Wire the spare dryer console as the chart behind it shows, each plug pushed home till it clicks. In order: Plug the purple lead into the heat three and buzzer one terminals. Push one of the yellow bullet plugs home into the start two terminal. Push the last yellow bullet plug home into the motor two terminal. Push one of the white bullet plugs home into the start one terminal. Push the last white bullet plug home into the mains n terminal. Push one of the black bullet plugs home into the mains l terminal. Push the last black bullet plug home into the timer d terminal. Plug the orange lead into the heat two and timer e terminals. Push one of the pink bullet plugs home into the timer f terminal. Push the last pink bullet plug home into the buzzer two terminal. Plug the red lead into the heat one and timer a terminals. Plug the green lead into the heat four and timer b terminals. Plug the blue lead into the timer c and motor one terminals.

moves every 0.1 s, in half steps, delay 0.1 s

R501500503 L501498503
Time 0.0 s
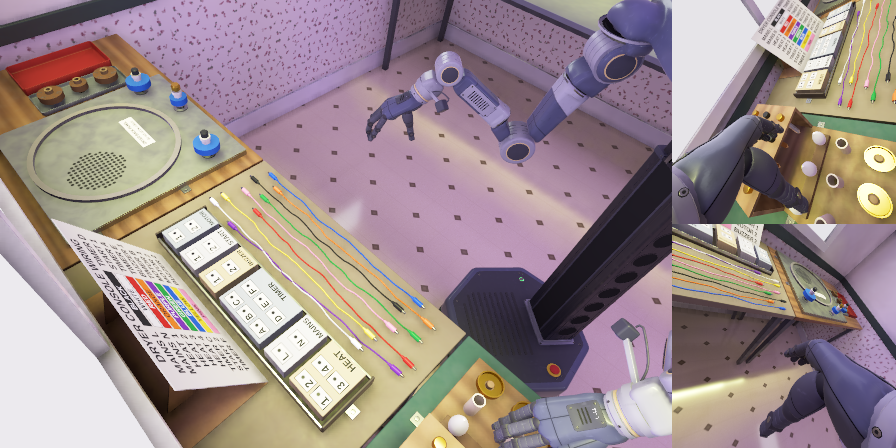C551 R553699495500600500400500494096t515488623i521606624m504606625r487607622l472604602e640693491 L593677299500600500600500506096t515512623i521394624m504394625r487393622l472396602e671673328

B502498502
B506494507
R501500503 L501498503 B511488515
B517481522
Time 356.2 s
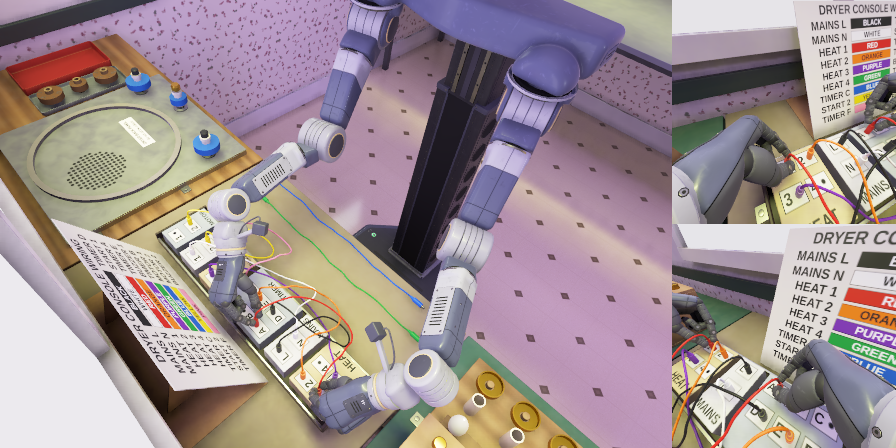C551 R474708357551580469449500414002t516533624i516557625m507543569r490541561l478540555e505674459 L510708321464582544577499564000t516465624i517442626m506457570r490459561l478460555e579674385

Ri499504500r500500504l500500502 Lt500504500i498494499m500500502r500500502l500500502
Rt499499500m500500502r500500502 Lt500501500i499498500m500500502
Li500501500m500500501
Lr500500502l501500501
Rt500501500i500499500l500499501 Li500501500l501501502
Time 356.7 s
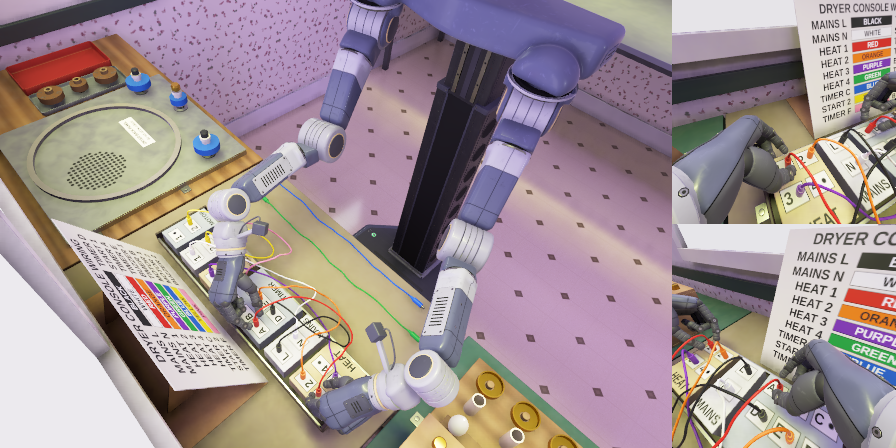C551 R474708356551580469449499414009t515530624i515564625m507543574r490540566l478540558e505674459 L510709321464582544577499564009t515470624i515436625m506457574r490459564l478460558e579674385

R501496503 L499496502l501500501
R500494504 L501494503l500501501
R500494504l501500501 L500492504
R501496503
R501496503
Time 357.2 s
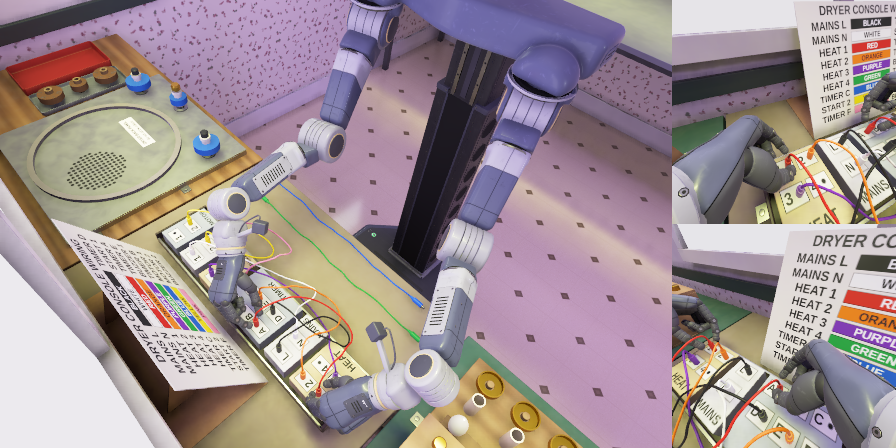C551 R474707357551580469449499414007t515531624i515563625m507543575r490540566l478539559e505674459 L510708321464582544577499564009t515470624i515436625m506457574r490459566l479461559e579674385

L501498503
hold
hold
hold
Rt500498500i500502500 Lt500501500i500499500
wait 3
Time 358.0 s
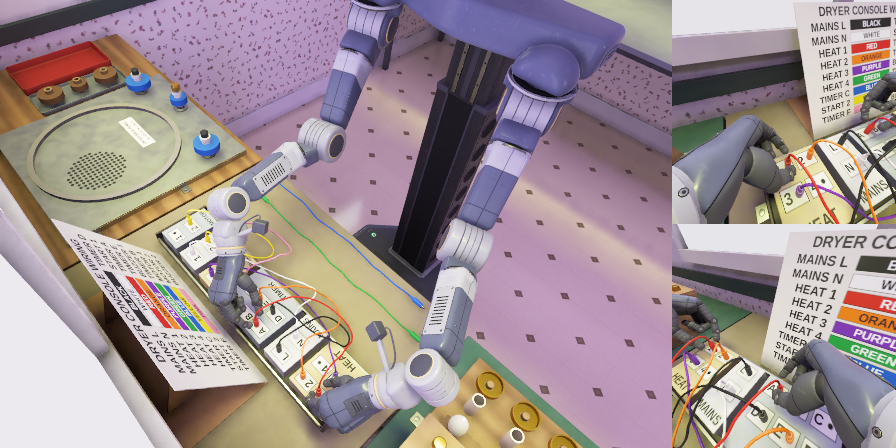C551 R474707357551580469449500414010t515529624i515564625m507543575r490540566l479539560e505674459 L510708321464582544577499564010t515471624i515435625m506457574r490459566l478461559e579674385

hold
R500496504 L501496503
R495488507 L504490500
R489478511 L509482495
R480460522 L513468488
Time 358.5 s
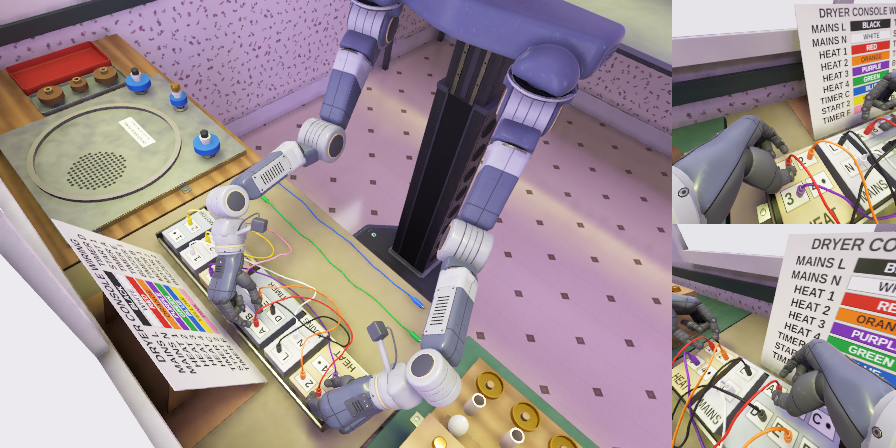C551 R473705357551580469449500414010t515529624i515565625m507543575r490540566l479539560e505674459 L510707321464582544577499564010t515471624i515435625m506457574r490459566l478461559e579674385

R475446535501500503500 L520454489498500499500
R484446552505502509500 L524446499491500494500
R497454566510504517500 L526446515484498487500
R504472575516504526500 L532460532478498480500
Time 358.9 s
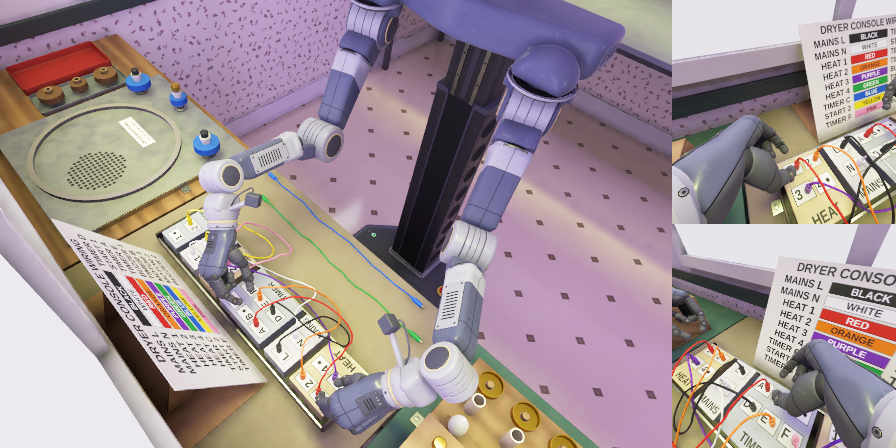C551 R469695366546584471448499415010t515529624i515565625m507543575r490540566l479539560e504675461 L515697319467585540577500564010t515471624i515435625m506457574r490459566l478461559e580672383

R507488580519504529500 L538476545474500479500
R507500580520506530500 L541492549472500478500
R505506579520506530500 L541500549473498476500
R504508581520504530500 L541504549475498477500
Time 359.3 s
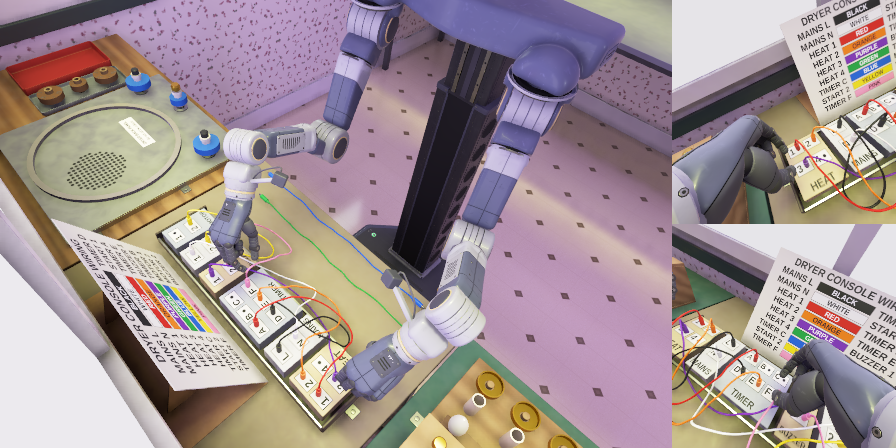C551 R469693383525595481444499417010t515529624i515565625m507543575r490540566l479539560e507684469 L524693327481596521575501566010t515471624i515435625m506457574r490459566l478461559e584681391

R504510581520504530500 L541508549474498479500
R505512579522506530500 L542510547473498476500
R507512580522506530500 L542512547473500476500
R505512579522506530500 L540512546475500477500
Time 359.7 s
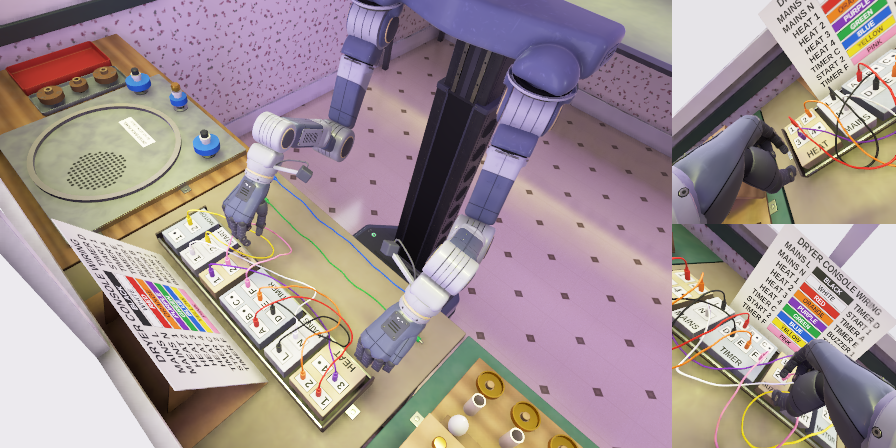C551 R469695401502600496441498420010t515529624i515565625m507543575r490540566l479539560e512690478 L534695337498600500574501567010t515471624i515435625m506457574r490459566l478461559e590690402

R505512579523506529500 L540512546475498477500
R505512579523506529500 L542512547473498476500
R503512579523506529500 L542514547473498476500
R503514579523506529500 L542516547476498475500
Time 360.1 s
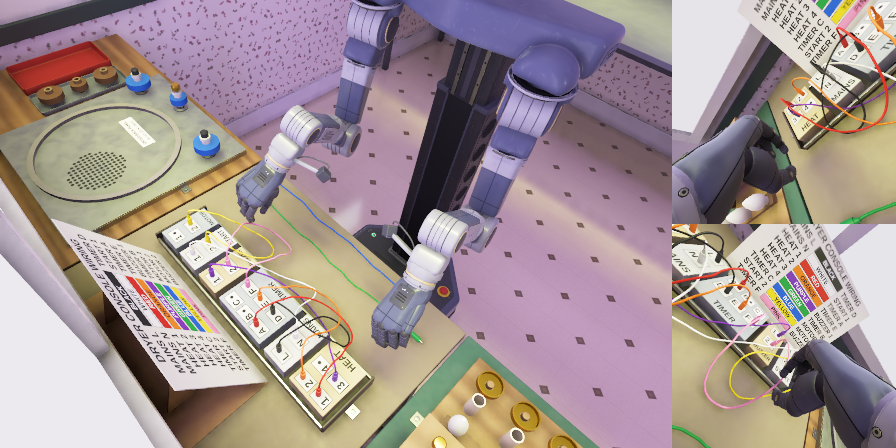C551 R469698420480597513437497422010t515529624i515565625m507543575r490540566l479539560e518696489 L544698346516596479574502567010t515471624i515435625m506457574r490459566l478461559e596696414

R505514579523506529500 L540518544476496475500
R506516578526506528500 L539524542473496476500
R504520575526508528500 L536530540473498476500
R502532570524508527500 L532540534473496476500
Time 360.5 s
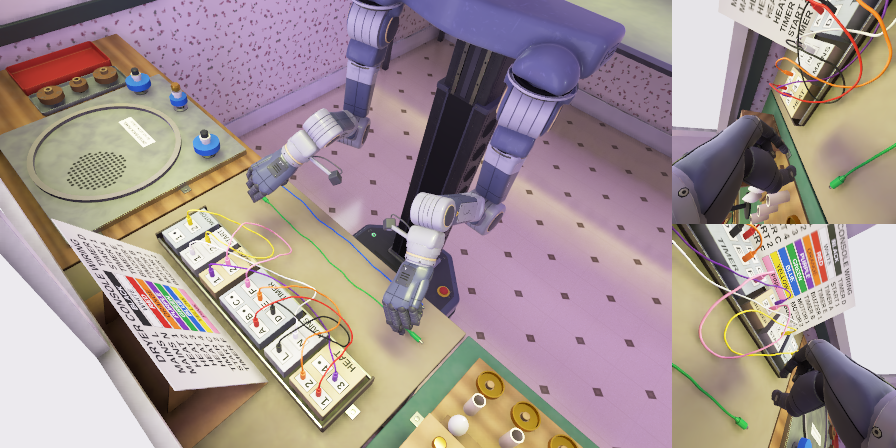C551 R469701438461586531434497425010t515529624i515565625m507543575r490540566l479539560e525699501 L553703355534586461573503569010t515471624i515435625m506457574r490459566l478461559e605699431

R503546564524506527500 L527550528474496474500
R502558548526506528500 L520554521476498475500
R502560533524506527500 L511552515475498477500
R502554522521506523500 L506544511478498480500
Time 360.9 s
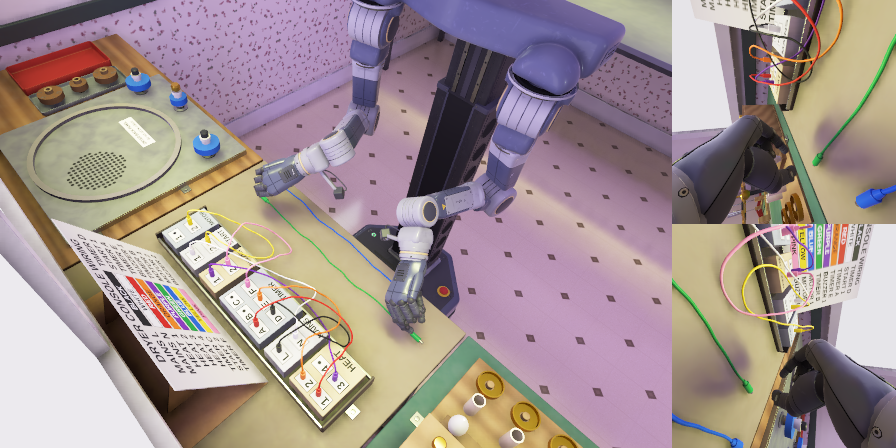C551 R469711451446569548431497428010t515529624i515565625m507543575r490540566l479539560e533699515 L559713360549569447572503570010t515471624i515435625m506457574r490459566l478461559e614698445

R501544513517504517500 L506534507483498484500
R501528509509502510500 L505522504489498489500
R501516507 L503512503
hold
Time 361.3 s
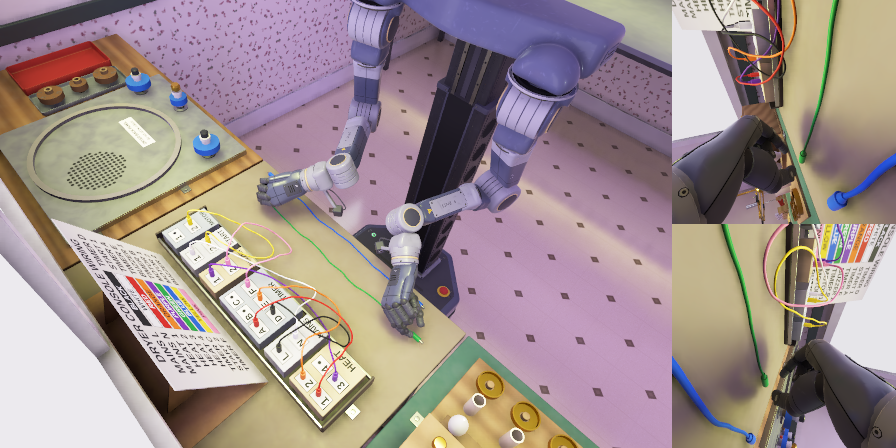C551 R469719454440557556430496429010t515529624i515565625m507543575r490540566l479539560e535699519 L560719361556557440571503570010t515471624i515435625m506457574r490459566l478461559e617698448

hold
hold
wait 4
L503500499
hold
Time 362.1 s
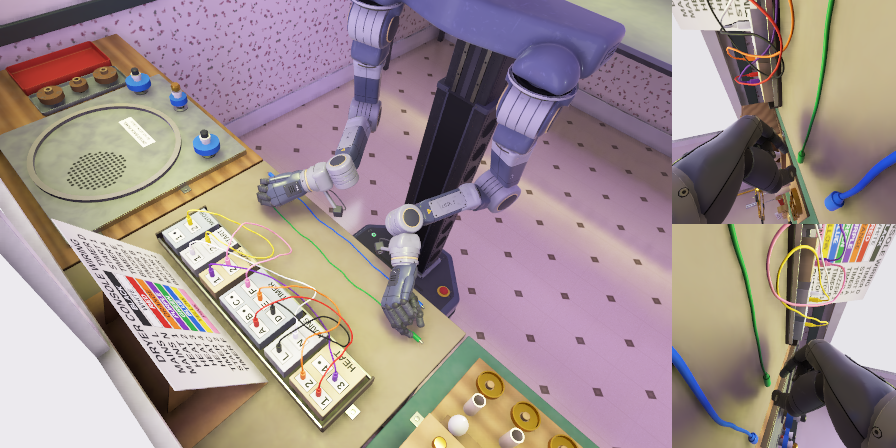C551 R469720454441558556429496429010t515529624i515565625m507543575r490540566l479539560e535699519 L560720361556557440571503570010t515471624i515435625m506457574r490459566l478461559e617698448

hold
hold
R500512500500502500500 L501510503
R500522500500504500500 L501522503
R500524500502504501500 L500524500
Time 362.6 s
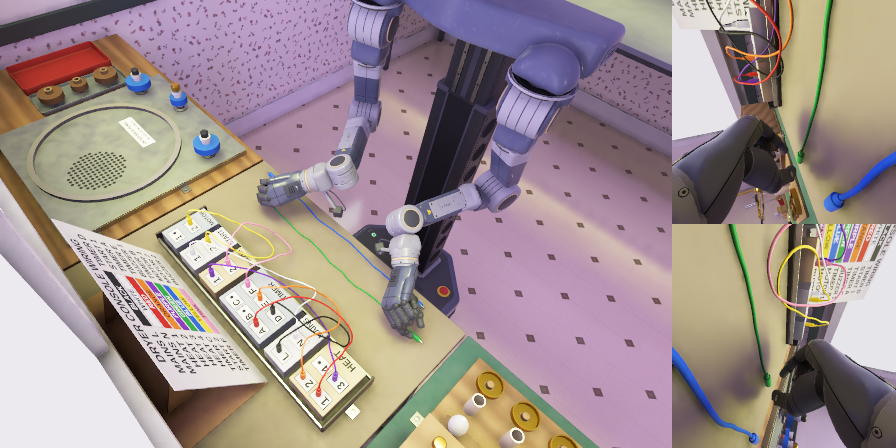C551 R469721454441558557429496430010t515529624i515565625m507543575r490540566l479539560e535699519 L560721361556557440571503570010t515471624i515435625m506457574r490459566l478461559e617698448

R502520501 L500520500
R502514501 L500514500
R502508501 L501508503
R501506503 L501506503
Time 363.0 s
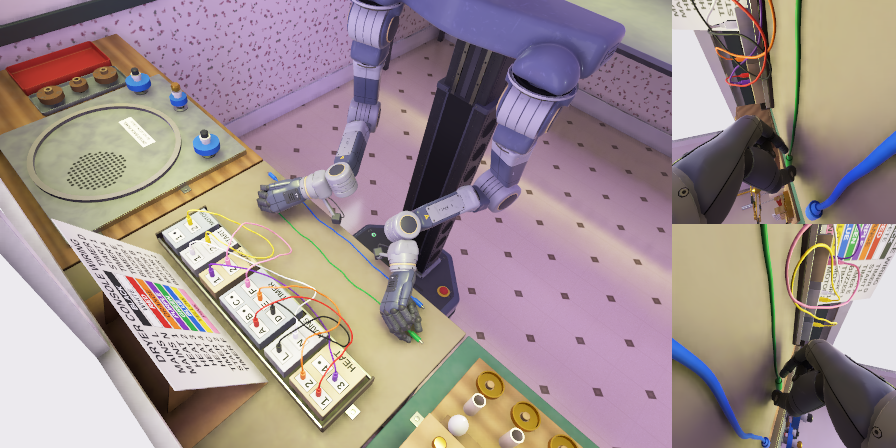C551 R469725454442557558428497431010t514529624i515565625m507543575r490540566l479539560e534699518 L560725360556557440571503570010t514471624i515435625m506457574r490459566l478461559e618697448

R501506503t502500500 Lt502500501
Lt502498500i500502500m500500499
Rt503500500 L502504501t502493498i501507498m500500497r500500498l501500498
Rt503504500i500497500 Lt503487497i502513497r500500497
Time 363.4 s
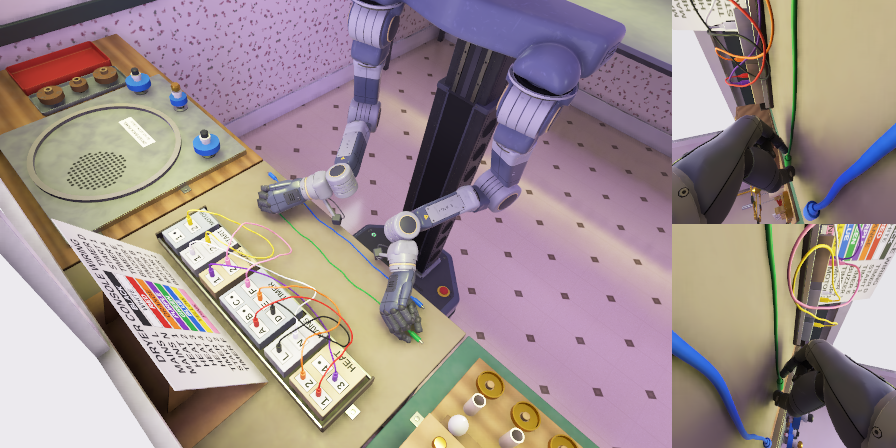C551 R469726454442557558428496431010t513529624i515565625m507543575r490540566l479539560e534699518 L560726361556557440571504570010t513470624i515435625m506457574r490459566l478461559e617697448

Ri500496500 Lm500500497l501499497
Rt502505500 Lm500500497r500500497
Rt502505500i501495500 Li502509497m500500497r500500497l501500498
Rt502505500i501494500 Lt502494498i502510497m500500497l500500498
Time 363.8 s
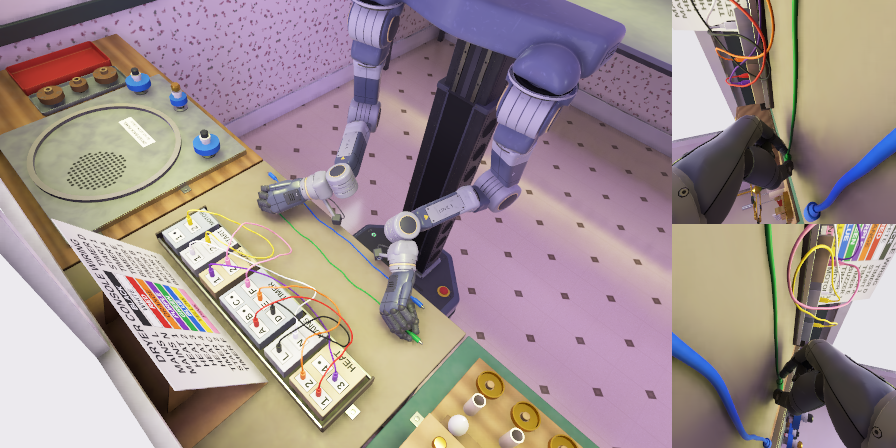C551 R469726454441557558428496431007t513532624i515564626m507543575r490540566l479539560e534699518 L560726360556557440571504570000t514462622i516440624m506457570r490459562l479460556e618697448

Rt502505500i501493500 Lm500500497r500500497l500500498
Rt502505500i501492499 Lt501493498m500500497l500500498
Rt501505500i501490499 Lm500500497r499500497l500499498
R500506504t501505500i501490499
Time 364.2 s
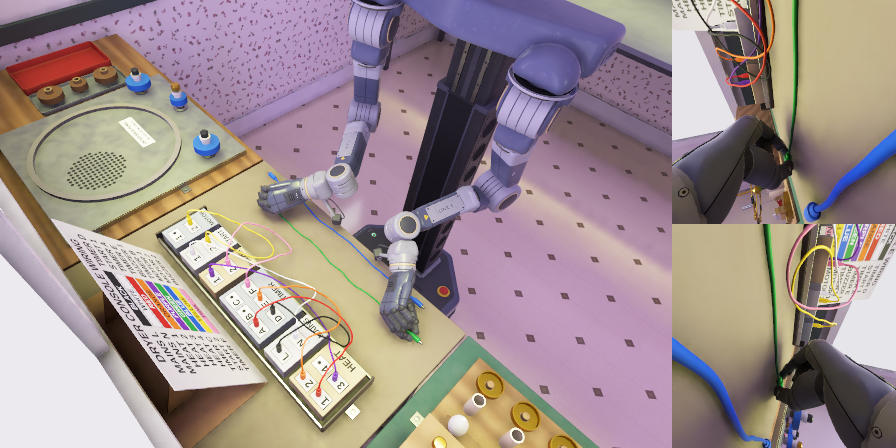C551 R469725453441557558428496431001t514536625i515562627m507543575r490540566l479539560e534699518 L560725360556557440571504570000t515462622i516441624m507456566r491459559l479460554e618698448

Rt501500500 Lm500500497r500499498l500499498
Rt502505498i502490497m500500499l500500499
Rt503511496i503486495m500500497r500500497l500500497
Rt503515494i503483493 Li502510497m500499499r499499499l500499499
